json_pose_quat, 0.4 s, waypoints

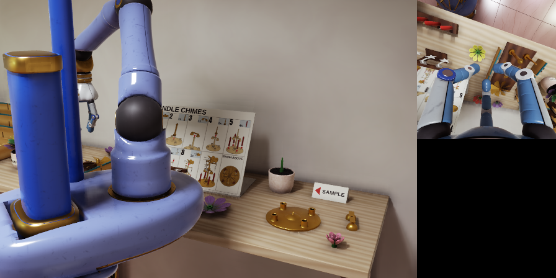R 85 499 237, 0 -2 -100, -31 95 -2, 29, tips 0 -23 146, 20 11 146, -20 11 146. Base. Camera -344 -932 598, 52 81 -27, 85 -53 1
{"arm": {"position": [0.085, 0.499, 0.237], "rotation": [0.001, 0.158, -0.987, 0.009], "gripper": 0.029, "thumb": [0.000, -0.023, 0.146], "index": [0.020, 0.011, 0.146], "middle": [-0.020, 0.011, 0.146]}, "base": [0.000, 0.000, 0.000]}

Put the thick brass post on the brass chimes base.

{"arm": {"position": [0.018, 0.596, 0.147], "rotation": [0.000, 0.190, -0.982, 0.001], "gripper": 0.030}}
